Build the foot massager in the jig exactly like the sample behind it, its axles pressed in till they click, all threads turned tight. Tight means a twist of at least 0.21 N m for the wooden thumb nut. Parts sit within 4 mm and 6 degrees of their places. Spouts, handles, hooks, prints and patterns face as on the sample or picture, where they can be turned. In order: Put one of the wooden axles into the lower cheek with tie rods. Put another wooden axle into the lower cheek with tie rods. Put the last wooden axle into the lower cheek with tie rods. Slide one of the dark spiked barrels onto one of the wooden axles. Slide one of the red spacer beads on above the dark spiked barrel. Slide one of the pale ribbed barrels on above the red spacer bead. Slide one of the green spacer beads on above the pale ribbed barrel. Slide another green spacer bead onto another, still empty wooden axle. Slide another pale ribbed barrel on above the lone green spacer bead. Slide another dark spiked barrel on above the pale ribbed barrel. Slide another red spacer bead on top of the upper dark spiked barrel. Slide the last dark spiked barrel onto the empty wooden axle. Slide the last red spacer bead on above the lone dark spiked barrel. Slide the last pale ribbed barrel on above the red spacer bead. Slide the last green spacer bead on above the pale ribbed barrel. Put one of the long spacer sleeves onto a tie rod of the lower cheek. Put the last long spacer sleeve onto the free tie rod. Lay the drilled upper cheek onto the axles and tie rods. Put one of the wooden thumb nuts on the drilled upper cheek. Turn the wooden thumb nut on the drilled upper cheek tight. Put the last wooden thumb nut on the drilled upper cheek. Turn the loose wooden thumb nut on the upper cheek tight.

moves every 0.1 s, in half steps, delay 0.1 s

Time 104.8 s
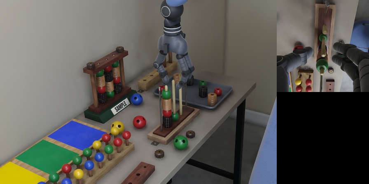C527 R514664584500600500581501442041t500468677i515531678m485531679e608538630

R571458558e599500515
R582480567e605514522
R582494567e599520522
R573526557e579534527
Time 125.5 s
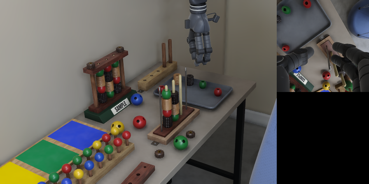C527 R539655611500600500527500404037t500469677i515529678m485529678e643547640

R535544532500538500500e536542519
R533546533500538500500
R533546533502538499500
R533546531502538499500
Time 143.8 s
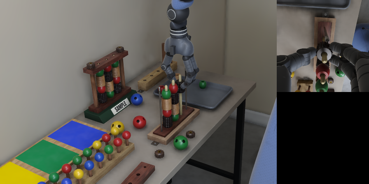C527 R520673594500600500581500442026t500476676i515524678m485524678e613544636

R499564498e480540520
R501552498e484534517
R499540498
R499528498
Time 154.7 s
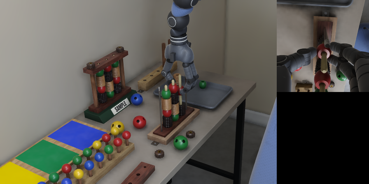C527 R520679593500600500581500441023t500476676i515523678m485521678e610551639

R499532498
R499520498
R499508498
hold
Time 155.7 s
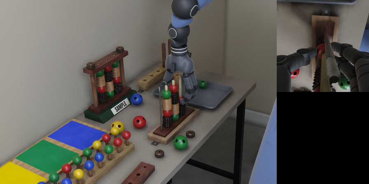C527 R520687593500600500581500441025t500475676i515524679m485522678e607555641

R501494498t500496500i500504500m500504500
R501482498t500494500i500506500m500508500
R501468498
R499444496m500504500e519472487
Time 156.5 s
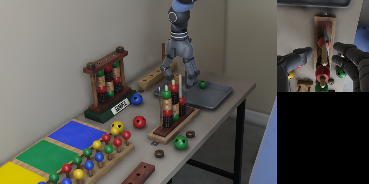C527 R520670593500600500581501441041t500468676i515531679m485531678e614546637

R502404532e542464481
R505438565
R504476594
R504510609
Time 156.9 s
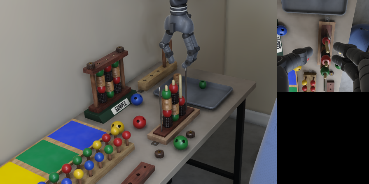C527 R521651601499600500581501441041t500467676i515531679m485531678e624538633

R505530606e518528520
R505544598e510532522
R506552594e507538525
R505560592e503542526
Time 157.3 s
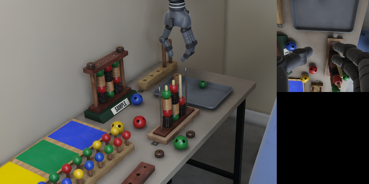C527 R522656625500600499581499441041t500467676i515531679m485531678e628544638

R505564592e500544525
R505564592
R505564590
R504562588
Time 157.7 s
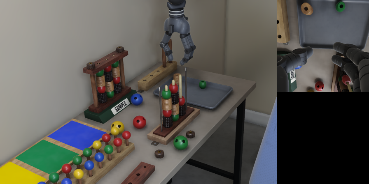C527 R523670645500600499581499441041t500467676i515531679m485531678e629552643

R506562585
R505556575e493560529
R504550563e495560528
R503548545
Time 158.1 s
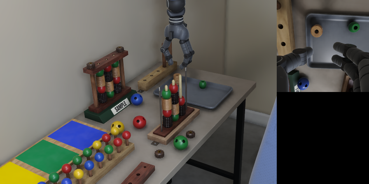C527 R524683663500600499581499441041t500467676i515531679m485531678e628562648

R501542529
R501532512
R499520504
R500510500
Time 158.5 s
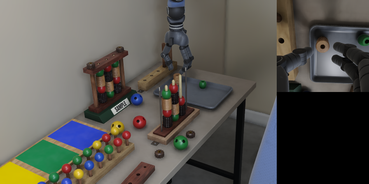C527 R525692671500600500581500441041t500467676i515531679m485531678e627569651

hold
hold
hold
R499506498
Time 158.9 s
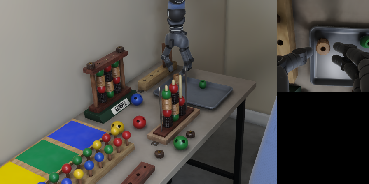C527 R525694671500600500581500441041t500467676i515531679m485531678e627570651

R498518499
R498522499
R499520498e496530509
R501514498e501534512
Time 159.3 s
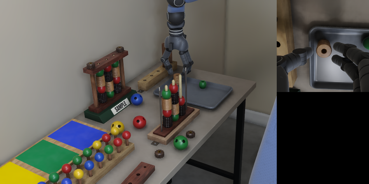C527 R524698672500600500581500441041t500467676i515531679m485531678e626572652

R501510498e499532511
Re500520506
R501500498
hold
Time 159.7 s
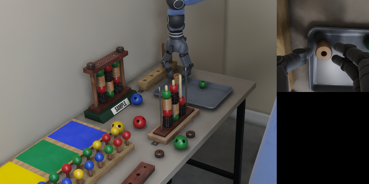C527 R524700672500600500581500441041t500467676i515531679m485531678e626577654

hold
Rt500504500i500495499m500496500
Ri500494499m500495500
Rt500505500i500494500m500495500
Rt500504500i500495500m500495500
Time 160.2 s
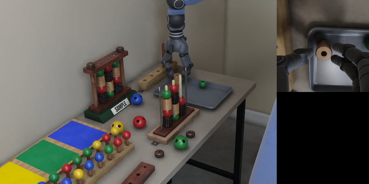C527 R524700672500600500581500441035t500470676i515528678m485528678e627577654

Rt500504500i500495500m500495500
Rt500499500i500499500m500495500
Rt500502499i500498499m500499499
Rt500506498i500496498m500497498
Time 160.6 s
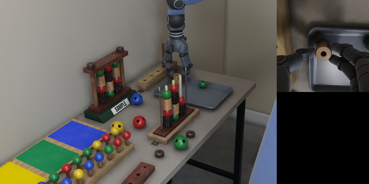C527 R524700672500600500581500441029t500473677i515524678m485524679e627577654

Rt500510497i500494498m500495498
hold
R501494498
R501482496m500494498
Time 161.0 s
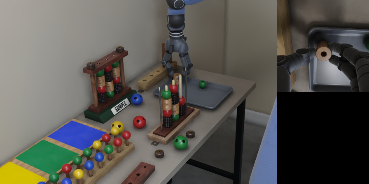C527 R524700672500600500581500441026t500474676i515523678m485524678e627577654

R499466496
R498446494i500494498m500493498
R500432485
R499422465
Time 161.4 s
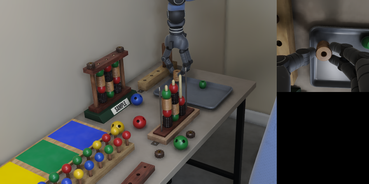C527 R524694671500600500581500441026t500475676i515523678m485524678e628575653

R497420443t500508497e502458485
R497426424499498498500
R496434412
R495440410e496454478
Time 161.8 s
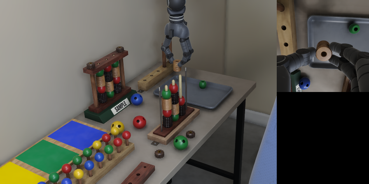C527 R524678660500600501581501442026t500475676i515523677m485523678e630566650

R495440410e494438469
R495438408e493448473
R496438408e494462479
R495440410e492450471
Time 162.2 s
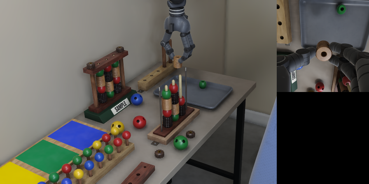C527 R523665641500600501581501442026t500475676i515523677m485523678e630554644

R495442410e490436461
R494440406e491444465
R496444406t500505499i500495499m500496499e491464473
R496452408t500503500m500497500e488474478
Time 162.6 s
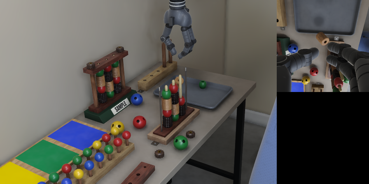C527 R522653622500600501581501442014t500481673i515518676m485518676e628541636

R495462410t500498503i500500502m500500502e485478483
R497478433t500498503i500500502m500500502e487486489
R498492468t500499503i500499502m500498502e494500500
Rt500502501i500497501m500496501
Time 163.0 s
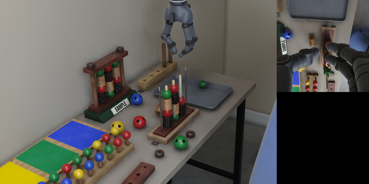C527 R521645605500600501581501442013t500481676i515517677m485517678e626535631

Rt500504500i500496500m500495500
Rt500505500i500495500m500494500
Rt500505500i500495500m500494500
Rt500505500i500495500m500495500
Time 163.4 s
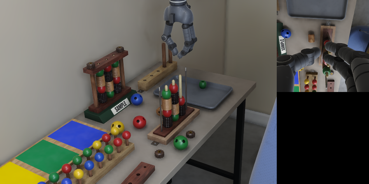C527 R521645604500600500581500442005t500485676i515513678m485512678e625536632

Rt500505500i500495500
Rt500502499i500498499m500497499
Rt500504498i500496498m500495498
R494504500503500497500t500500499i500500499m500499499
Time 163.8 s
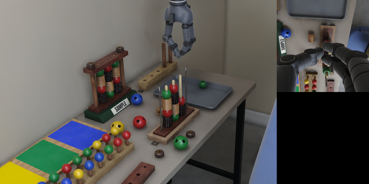C527 R521645604500600500581500442000t500490676i515507678m485507678e625536632

R482514503506498492500t500490501i500511501m500511501
R462528506509496485500t500479501i500522501m500517500
R447542512513496478500t500479501i500522501m500523500
R440550516516496475500m500517500e352506462
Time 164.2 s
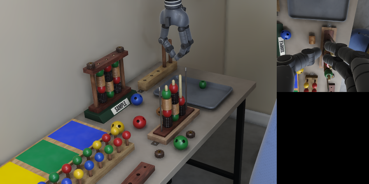C527 R517648605506600504582497443012t500481676i515516678m485514678e615534629

R438552516518494475500e348518457
R442556515518494473500
R445562512520494472500
R451572509520494474500e349536430
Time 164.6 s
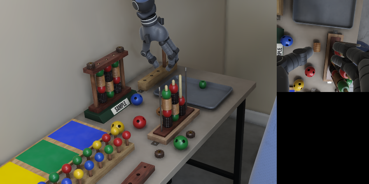C527 R505660610525596515583487446041t500468677i515531678m485531678e583537619

R465586501516494481500e375526427
R482594496508496492500e409510431
R502586493503498497500e445508455
R513574488502500501500e469524492
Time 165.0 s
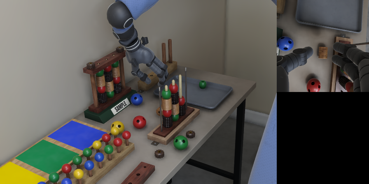C527 R497679611539589525582479447041t500468677i515531678m485531678e556541604

R515562488e483534515
R513550488
R510534489
R506520492
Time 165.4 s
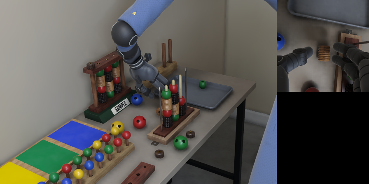C527 R500693609538589526582480447041t500468677i515531678m485531678e552547604

R505508495
hold
hold
hold
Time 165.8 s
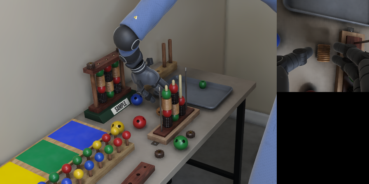C527 R501696608538589526582480447041t500468677i515531678m485531678e551548605

hold
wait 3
R501508498
R505520495
R507528494
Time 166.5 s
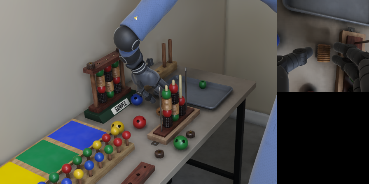C527 R501698608538589526582480447041t500468677i515531678m485531678e551549606

R506530492500498500500
R506526492
R504520493
R503514495
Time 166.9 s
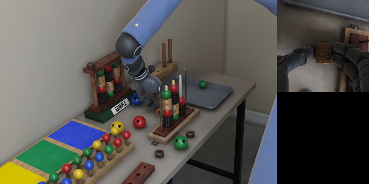C527 R502704607538589526583480448041t500468677i515531678m485531678e549553607

R501510496
hold
hold
R501502498t500503500i500495500m500496500
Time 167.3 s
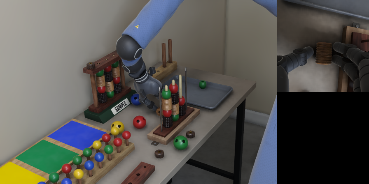C527 R502705607537589527583481447040t500468676i515531678m485531678e549555608

R501500498t500504500m500495500
R501498498t500504500i500495500m500495500
R501496498t500504500i500495500m500495500
R498484501t500499500i500498500m500499500e496492491
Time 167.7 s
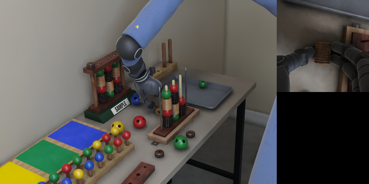C527 R502705607537589527583481447033t500471676i515527678m485527678e549555608

R495470503t500502499i500498499m500498499
R494462508493500504500t500506498i500496498m500496498
R497466513484500510500
R502476516478502518500m500497499
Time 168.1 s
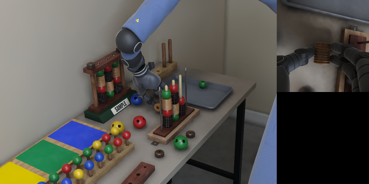C527 R501700609536590523583480448032t500471676i515525678m485526678e552551608

R503488512473504524500
R503492512469504525500t500504499i500497500
R503492510469504525500t500505499
R503492510469504525500t500506499i500496499
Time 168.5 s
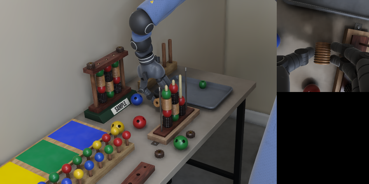C527 R501698611520598503585484450032t500472676i515525678m485526678e572551624

R504494509469504525500e608538571
R505496511469502525500
R505498511471502524500
R505498511469504525500e604570564
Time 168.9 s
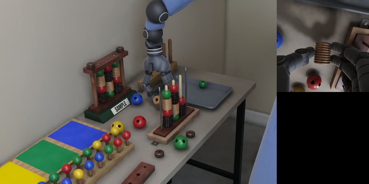C527 R502697613503598481587488451031t500472676i515525678m485526678e595558639

R505496511469504525500e608594567
R505498513469504525500e604596557
R505500511469504525500
R504498509469504525500
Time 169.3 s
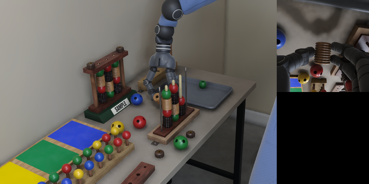C527 R502697616485590460587493451031t500472676i515525678m485526678e617574651

R504498509469502525500
R505500511469502525500
R503502510469504525500
R504506509471504524500
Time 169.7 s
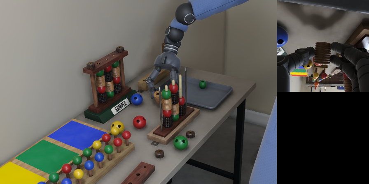C527 R503697618470576442587497450031t500472676i515525678m485526678e634589657

R504508509475504521500
R502512508485502512500
R501516502
R499510496t500504499i500497499m500498500
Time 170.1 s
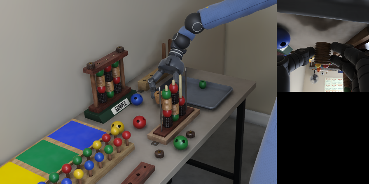C527 R503699620460562432586500449031t500472676i515525678m485526678e644603660

hold
Rm500497500
hold
R499500498
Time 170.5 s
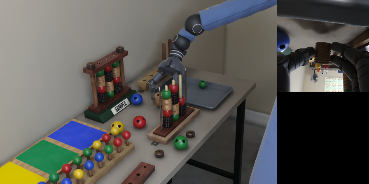C527 R503700620460562432586500449032t500472676i515526678m485527678e644604660

R499506498
R499512498
R501512498
R501512496e499504502
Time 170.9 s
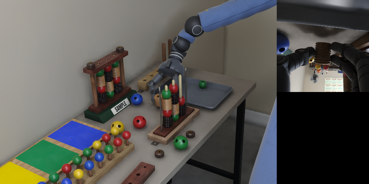C527 R503703620460562432586500449032t500472676i515526678m485527678e644604660

R499510498e499502502
R499504498
R499502498
hold
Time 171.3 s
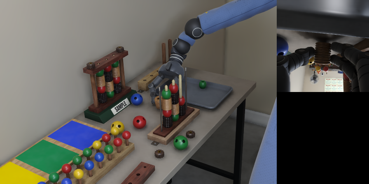C527 R503705619460562432586500449032t500472676i515526678m485527678e643605660

hold
R501496498
Rt500503499i500498499m500498499
R499498498t500501500i500499500m500499500
R499502498t500499500i500501500m500501500
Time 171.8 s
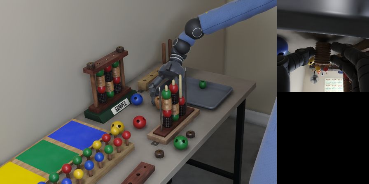C527 R503705619460562432586500449032t500472676i515526678m485527678e643605660

Rt500498500i500502500m500502500
R501496498t500497500i500503500m500504500
R499486496505502497500t500496500i500505500m500505500
R499478496511502493500t500496500i500505500m500505500
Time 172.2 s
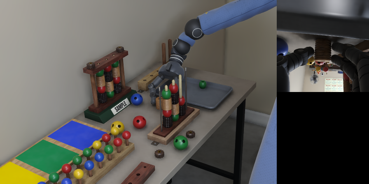C527 R503705620460562433586500449038t500469677i515528678m485530678e643605660

R498478494520502489500m500503500
R498482492528502482500
R496484493532502479500
R496484491533504477500e442424484
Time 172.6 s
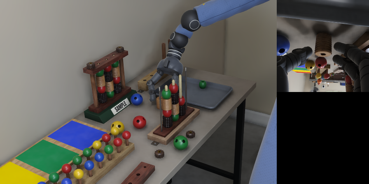C527 R503702619465573442585500447045t500466677i515533678m485533679e640596659

R496484493533504477500
R496484493534502479500
R496486493534502479500
R496486491533504477500
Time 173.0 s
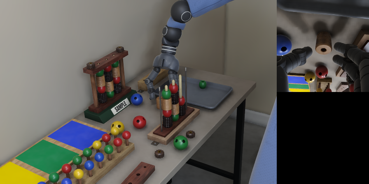C527 R502700619478591465583499445045t500466677i515533678m485533679e627581655

R496486491533504477500
R496486491533504477500e406436458
R496486491534504479500e403438453
R496486491532502479500e409462460
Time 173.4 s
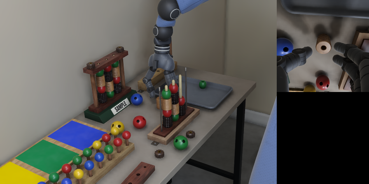C527 R502697619492599488582500442045t500466677i515533678m485533679e610567648

R498492492519502487500
R501498496507500494500
R501498498
hold
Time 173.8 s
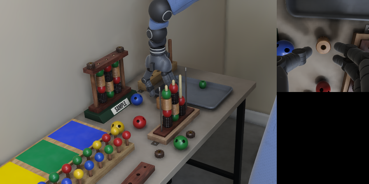C527 R502696618500600500581500442045t500466677i515533678m485533679e599562642

hold
hold
hold
R501498496
hold
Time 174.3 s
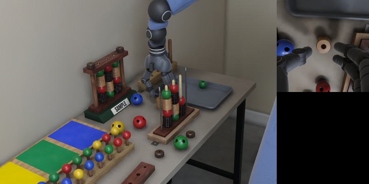C527 R502696618500600500581500442045t500466677i515533678m485533679e598562642

R499498496
hold
hold
R503506503t500502499i500498499m500497499
R506516509t500506499i500496499m500495499
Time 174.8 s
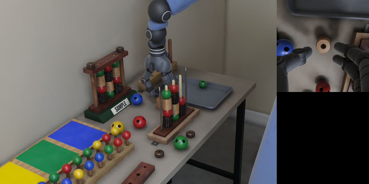C527 R501696618500600500581500442045t500466677i515533678m485533679e597562642

R506522509t500502500i500499500m500498500
R503520503t500503500i500497500m500497500
R500516500t500498500i500501500m500501500
R499510498t500498500i500501500
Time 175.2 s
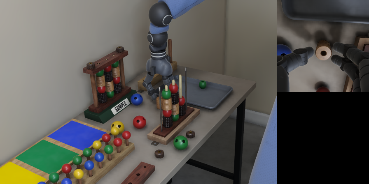C527 R503701620500600500581500442037t500470676i515530678m485530678e598565643

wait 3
R499498498
hold
R500498500
hold
